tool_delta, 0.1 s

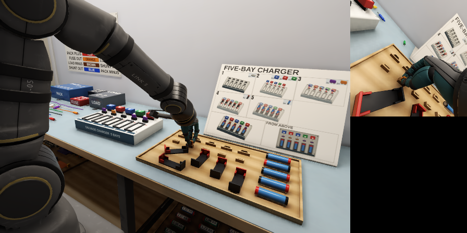R 57 281 582, 7 99 12, 52 -14 84, 1, tips 13 32 104, 17 44 105, 3 45 104. Base. Camera 1130, 1 32 95, 100 -3 0

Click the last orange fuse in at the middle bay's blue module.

R501504484500500500499t502515494i500490496m500496498 B500500500
